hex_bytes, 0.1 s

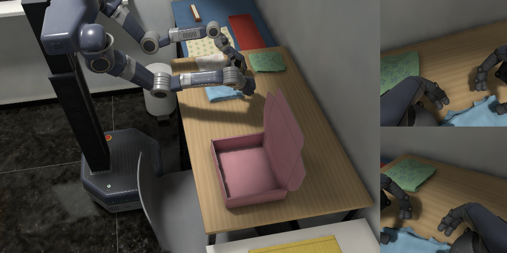R 221 1089 1114, -18 88 45, 98 11 19, 36, tips 15 21 124, 23 73 126, 6 72 125, -10 40 66, -21 39 60. L 203 1090 1207, -3 88 -48, -98 -11 -14, 37, tips 15 -21 125, 23 -73 125, 7 -72 125, -10 -40 66, -21 -39 60. Base. Camera 1996, -1 78 63, 100 1 0

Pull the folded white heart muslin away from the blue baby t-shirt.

8227FE7AD7C27E67A49E78008008008008008008008008008008008008008008008118067A08437ED85B9E1800800800800800800800800800800800800800800800800800800
